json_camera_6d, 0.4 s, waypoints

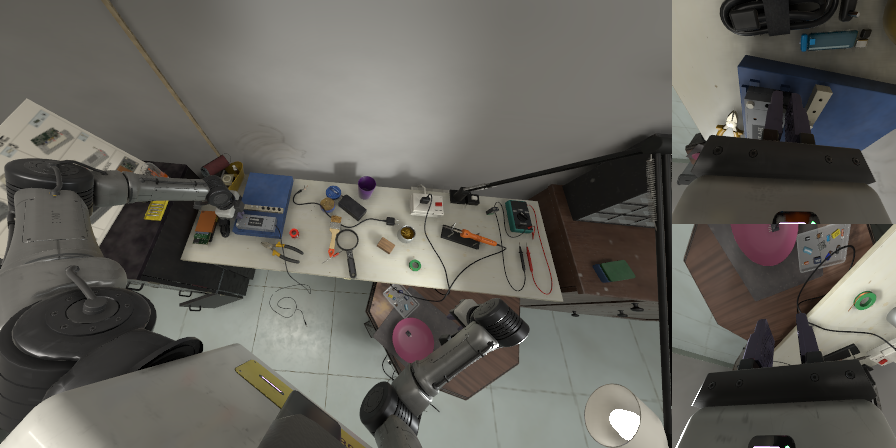R 353 276 643, 0 38 93, -61 -73 30, 30. L -381 -38 867, 0 38 92, 10 -92 38, 8. Base. Head 32 68. Camera 867, 0 -38 -93
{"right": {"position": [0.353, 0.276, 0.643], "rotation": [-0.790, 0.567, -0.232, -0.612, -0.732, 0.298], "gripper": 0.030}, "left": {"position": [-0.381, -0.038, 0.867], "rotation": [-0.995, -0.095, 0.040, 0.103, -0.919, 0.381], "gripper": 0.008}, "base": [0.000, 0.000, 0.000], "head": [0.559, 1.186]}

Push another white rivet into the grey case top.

{"right": {"position": [0.354, 0.276, 0.642], "rotation": [-0.790, 0.567, -0.232, -0.612, -0.732, 0.298], "gripper": 0.030}, "left": {"position": [-0.380, -0.039, 0.865], "rotation": [-0.995, -0.095, 0.039, 0.102, -0.920, 0.379], "gripper": 0.000}, "base": [0.000, 0.000, 0.000], "head": [0.556, 1.185]}
